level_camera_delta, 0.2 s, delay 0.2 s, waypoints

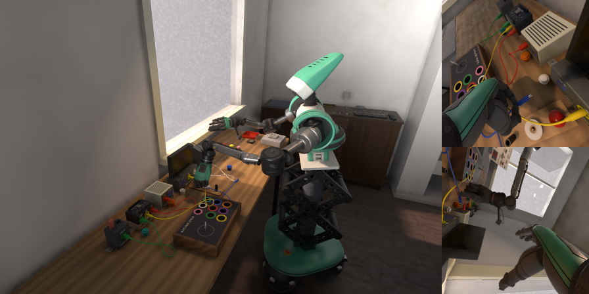R -58 469 1285, -97 14 -19, 13 -35 -93, 96, tips 15 -12 123, 21 106 124, 4 106 125, -13 107 122, -28 104 102. L -103 687 1042, 2 95 30, 39 -29 88, 0, tips 17 -38 107, 19 -52 108, 7 -45 63, -10 -43 56, -22 -42 51. Base. Camera 746, 0 41 91, 100 0 0

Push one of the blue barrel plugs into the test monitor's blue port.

R500500500t500500500i500500500m500500500r500500500l500500500 L459520523503504494500t502493496i501506496m500500500r500501500l501501501 B500500500
